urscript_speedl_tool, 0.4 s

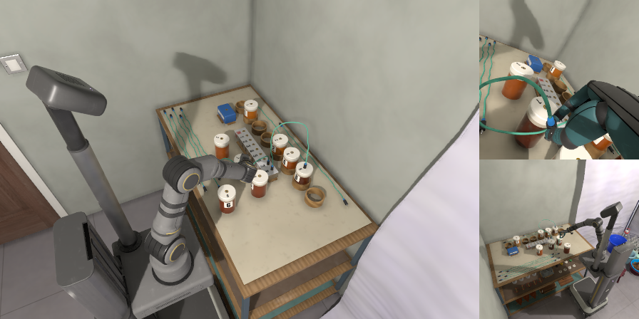R 5 985 881, -22 93 31, 27 -25 93, 3, tips 9 26 104, 14 46 106, 6 38 53. Base. Camera 1187, 0 73 68, 100 0 0

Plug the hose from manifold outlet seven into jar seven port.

speedl(in_tool([0.006, 0.146, 0.050, 0.19, 0.59, 0.30]), a=5)
rq_move(255)
set_thumb([0.001, 0.004, -0.003])
set_index([-0.001, -0.003, 0.000])
set_middle([0.000, 0.000, 0.000])
set_base([0.000, 0.000, 0.000])
